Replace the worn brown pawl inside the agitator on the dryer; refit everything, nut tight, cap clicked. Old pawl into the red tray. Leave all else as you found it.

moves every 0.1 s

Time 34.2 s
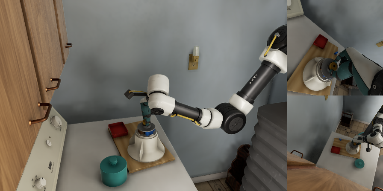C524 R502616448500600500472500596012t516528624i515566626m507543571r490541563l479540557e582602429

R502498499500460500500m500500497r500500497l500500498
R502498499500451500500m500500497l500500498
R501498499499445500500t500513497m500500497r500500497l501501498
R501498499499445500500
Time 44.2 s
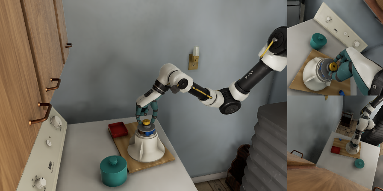C524 R502616447500600500401499484024t515520625i515574626m506543574r490540565l479539559e595604470

R500499499501555499500
R501499499501556499500
R501499498501556499500
R502500498501555499500
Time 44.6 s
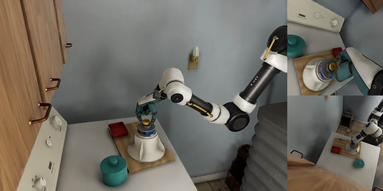C524 R502616448499600499417500556024t515520625i515574626m506543574r490540566l479539559e592609443

R501500498501555498500
R501499498501554498500
R501498498501544499500
R501498498501531499500
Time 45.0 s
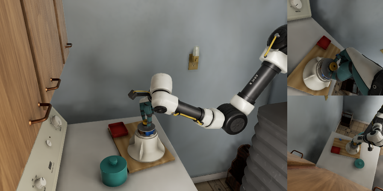C524 R502616447500600500468500595024t515520625i515574626m506543574r490540566l479539559e583603430

R501498499500517500500
hold
hold
hold
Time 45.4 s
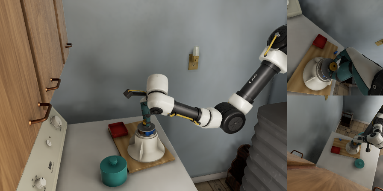C524 R502616447500600500478500597024t515520625i515574626m506543574r490540566l479539559e581601428

hold
Rt499506500i500494500
hold
Rt500506500i500494500
Rt500505500i500494500
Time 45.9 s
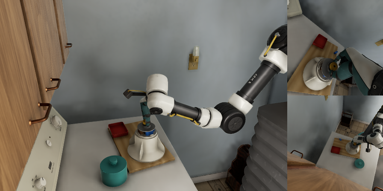C524 R502616447500600500478500597017t515525625i515569626m507543574r490540566l479539559e580601428

Rt500505500i500499500
Rt500502499i500496499
Rt500507498i501492498m500500499r500500499l500500499
Rt501511497i502487497m500500497r500500497l501500497
R502499499500493500500t501513496i502485496
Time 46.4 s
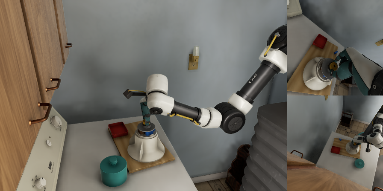C524 R502616447500600500477500597013t515528624i515567626m507544572r490540564l479539557e580601428

R502498499500481500500m500500497r500500497
R502498499500467500500t501513497m500500497r500500497l501500498
R502498499500455500500m500500497l500500498
R502498499500447500500t500513497m500500497r500500497l500500498
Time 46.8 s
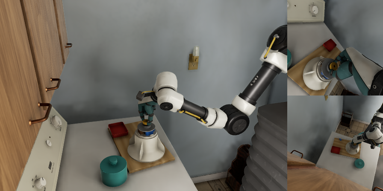C524 R502616447501600500442501581012t516528624i515567625m507544569r490540561l479539555e587606433

R502498499499444500500m500500497l500500498
R502498499499444500500m500500497r500501497l500501498
R502498499499444501500
R502498499499445501500m500500497l500501498
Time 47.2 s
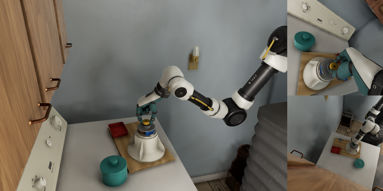C524 R503616447501600500400501509012t516528624i515567625m507544565r490541558l479540553e594608453

R502498499499446500500
R502498499499445500500t499513496m500501498r500501499l500501499
R502499499499445500500
R502499499499445500500
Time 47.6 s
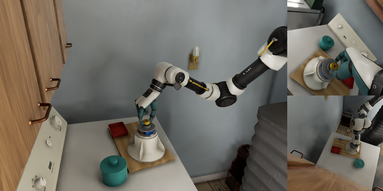C524 R503616447501600501415501447012t515528624i515567625m507544563r490541557l478541551e593599478

R501498500499445499500t500512497r499501499
R501498500499444499500
R500498500499444500500
R501498500499449500500
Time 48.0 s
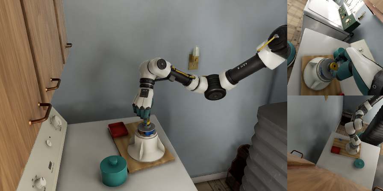C524 R503616448501600501475501403013t514528624i515567625m507545563r490542556l478541551e581591479

R501498499499461500500
R501498499499474500500
R501498499500488500500
hold
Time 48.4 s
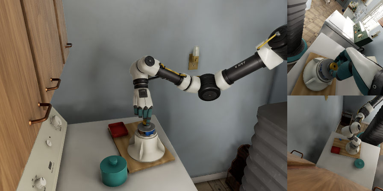C524 R503616448501600500514500401013t515527624i515566625m507545563r490542556l478541551e572587472

Rt500511497i502489497r500501499
Rt500508498i501493498
Rt500505499i501495499r500501500
Rt500502500i500498500r500500501
R501498499500501500500t500499500i500501500r500499500
R501498499500502500500t500498500i500502500
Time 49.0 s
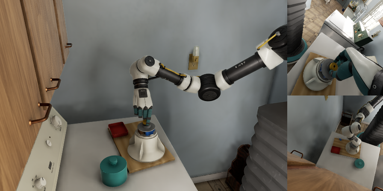C524 R503616447501600500513500401016t515525625i515568626m507545563r490542556l478541551e572587471

R501499499500505500500t500496500i500505500
R501499499500514500500t500494500i500506500m500499505r500500503l500499503
R502499500500526500500i500504500m500499506r500499504
R502498500501539500500t500498500m500500506r500499507l501498504
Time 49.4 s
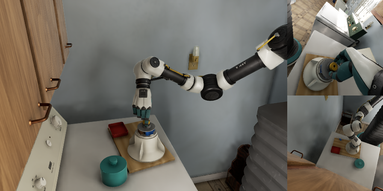C524 R503616447501600500489500401024t515520625i515573626m507544568r490541560l478540554e576589475

R502498500501548500500m499500506r500499505l501499504
R502498499500553501500m499500505r500499505l501499504
R501498498500555501500m500500502r500500502l500500503
R501498497500555501500m500500502r500500502
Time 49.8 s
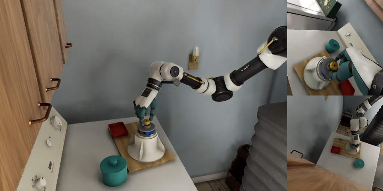C524 R503616448501600500427501432024t515520625i515574626m506544573r490540565l478539559e590594483

R500498498500555500500l500500501
R500499498500556500500
R499499499501555500500
R500499499501555500500
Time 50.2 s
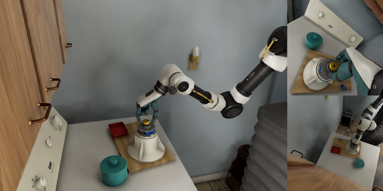C524 R503616448500600499400500500023t515520625i515574626m506543574r490540566l478539559e595606465

R501499499501556499500
R501500498501556499500
R501500498501555498500
R501499498501555498500
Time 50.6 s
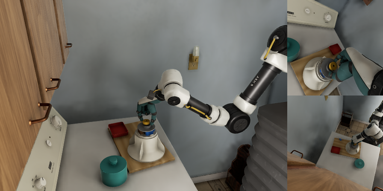C524 R503616448500600499427501569023t515520625i515574626m506543574r490540566l478539559e591608439

R501499498501554499500
R501498498501545499500
R501498498501532499500
R501498498501518499500
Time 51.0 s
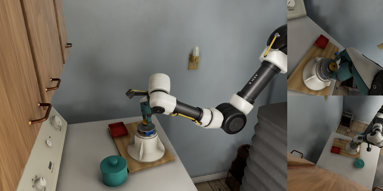C524 R503616448500600500474500597023t515520625i515574626m506543574r490540566l478539559e582602429

hold
hold
hold
hold
Rt500506500i500494500
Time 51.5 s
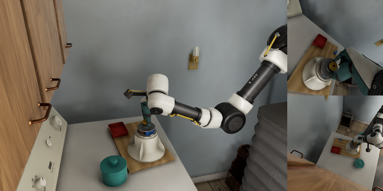C524 R503616447501600500477500597023t515520625i515574626m506543574r490540566l478539559e581601428

hold
Rt500506500i500494500
Rt500505500i500494500
Rt500505500i500499500
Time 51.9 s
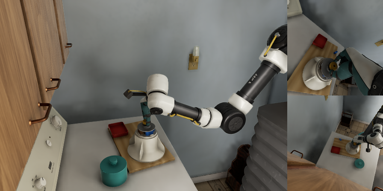C524 R503616447501600500477500597015t515526625i515569626m506543574r490540566l478539559e581601428

Rt500502499i500496499
Rt501507498i501491498m500500499r500500499l501500499
Rt501511496i502486496m500500497r500500497l501500497
R501498500500494500500t501513497i502485496
R501498499500482500500m500500497r500500497l501500497
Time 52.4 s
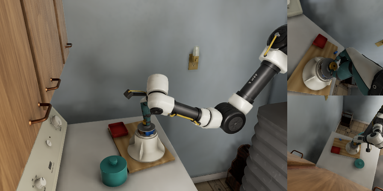C524 R503616447501600500476500597013t515528624i515567626m506543572r490540564l479539557e581602428

R502498499500468500500m500500497r500500497l501501498
R502498499499456501500m500500497l501501498
R502498500499449501500m500500497r500500497l500500498
R501498500500446501500
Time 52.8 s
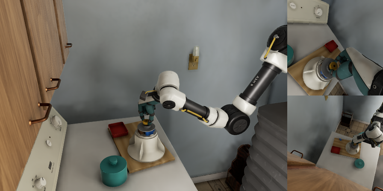C524 R503616448501600500428501570012t515528624i515567625m506544568r490540560l479540554e589607436

R501498499501444501500m500500497r500501497l500500498
R501498499500444501500
R501498499500444500500m500500497r500501498
R501498499500446500500m500501498r500501498l500501499
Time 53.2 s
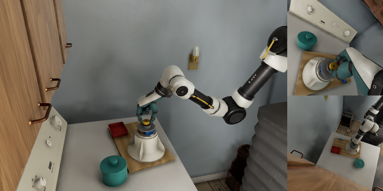C524 R503616448500600501401500511012t516528624i515567625m506544565r490541558l479540552e595607460

R501498499499447500500
R501498499499446500500
R501499499499445499500m500501499r499501499l500501499
R501498499499444499500
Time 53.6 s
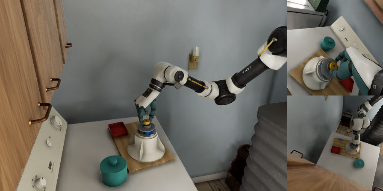C524 R503616448500600501426500433013t515528624i515567625m506545563r490542556l478541551e592596481

R501498499499445500500
R501498499499445500500
R501498499499449500500
R501498499499460500500
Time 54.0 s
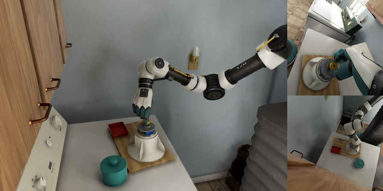C524 R503616448500600500490500401013t515528624i515567625m506545563r490542556l478542551e578589477

R501498499500473500500
R502498499500487500500
hold
hold
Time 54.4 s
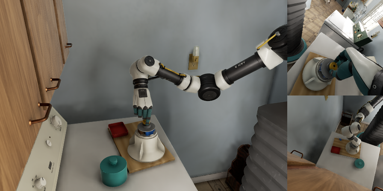C524 R503616448500600499514499401013t515528625i515566625m506545563r490542556l478542551e572587472

Rt500511497i502489497
R501498499500502500500t500504499i501495499
R501498499500503500500t500499500i500501500
R502498499500505500500t501497500i500503500
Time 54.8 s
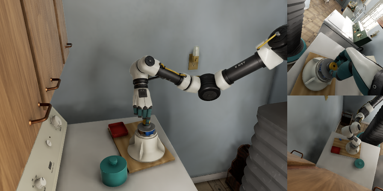C524 R503616447500600499512499401015t515526625i515567626m506545563r490542556l478542551e573587472

R502499500501515500500t501496500i500505500
R501499500501527500500t500494500i500507500m500499504r500500503l500499503
R501498500500540500500i500504500m500498507r500499503
R502498499500549501500t500498500m500498507r500498507l501498506
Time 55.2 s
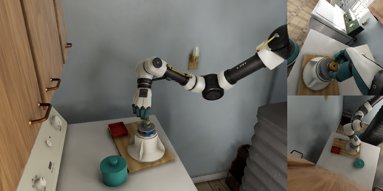C524 R502616448500600500487500401023t515521625i515573626m506544565r490542557l478541552e580590479

R502498498500553501500m500500506r500499504l500499504
R501498498500555500500m500500505l500500503
R500498498499555500500r500500502l500500502
R500499498500555500500
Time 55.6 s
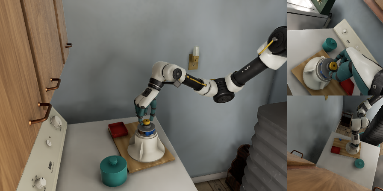C524 R503616448500600500419500442023t515520625i515574626m506543573r490541563l478540557e593597481

R500499498500555500500r500500502
R500498498500555500500r500500502l501500501
R501499499500555500500l501500501
R501499499501556499500
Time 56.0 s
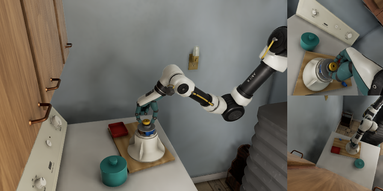C524 R502615448499600499401499512023t515520625i515574626m506543574r490541565l478539559e595608457

R501500498501555498500
R501499497501555498500
R501499498501555498500
R501499498501553499500
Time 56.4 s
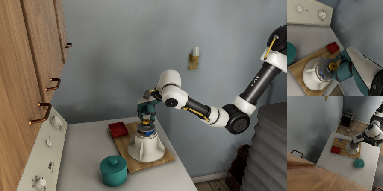C524 R503616448500600499436500577023t515520625i515574626m506543574r490541565l479539559e588607435

R501499498501543499500
R501498498500531499500
R501498499500517499500
R502498499
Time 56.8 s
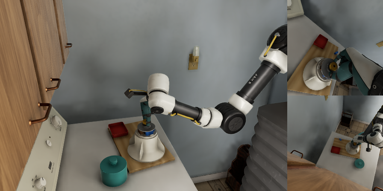C524 R502616448500600500477500597023t515520625i515574626m506543574r490541565l479539559e581601429

hold
hold
hold
Rt500506500i500494500
